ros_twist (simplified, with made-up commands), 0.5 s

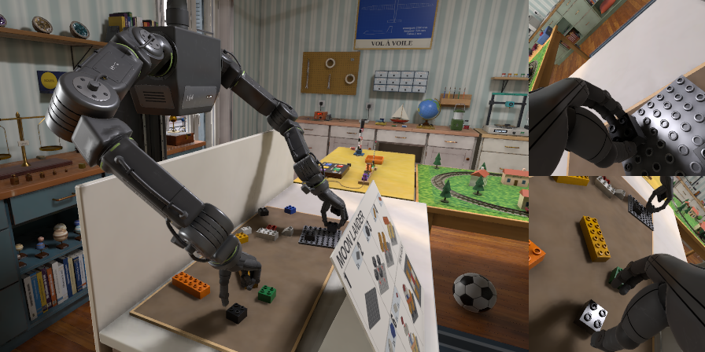R 413 -378 70, 0 0 -100, 27 96 0, 55, tips 12 5 104, 20 72 105, 5 73 106, -9 34 55, -18 32 50. L 546 99 47, 0 0 -100, -100 -9 0, 26, tips 13 -20 104, 20 -58 105, 6 -58 105, -8 -36 47, -18 -36 42. Base. Camera 643 -920 481, -30 91 -27, 95 32 3

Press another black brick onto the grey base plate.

right_twist: {linear: {x: 0.001, y: 0.001, z: -0.070}, angular: {x: 0.00, y: 0.00, z: 0.02}}
right_gripper: {position: 0.036}
right_thumb: {thumb_x: 0.000, thumb_y: 0.012, thumb_z: 0.000}
right_index: {index_x: 0.000, index_y: -0.014, index_z: 0.001}
right_middle: {middle_x: 0.000, middle_y: -0.017, middle_z: 0.000}
right_ring: {ring_x: 0.000, ring_y: 0.000, ring_z: 0.000}
right_little: {little_x: 0.000, little_y: 0.000, little_z: 0.000}
left_twist: {linear: {x: 0.000, y: 0.002, z: -0.017}, angular: {x: 0.00, y: 0.00, z: 0.00}}
left_gripper: {position: 0.011}
left_thumb: {thumb_x: 0.000, thumb_y: 0.000, thumb_z: 0.000}
left_index: {index_x: 0.000, index_y: 0.000, index_z: 0.000}
left_middle: {middle_x: 0.000, middle_y: 0.000, middle_z: 0.000}
left_ring: {ring_x: 0.000, ring_y: 0.000, ring_z: 0.000}
left_little: {little_x: 0.000, little_y: 0.000, little_z: 0.000}
cmd_vel: {linear: {x: 0.000, y: 0.000}, angular: {z: 0.000}}
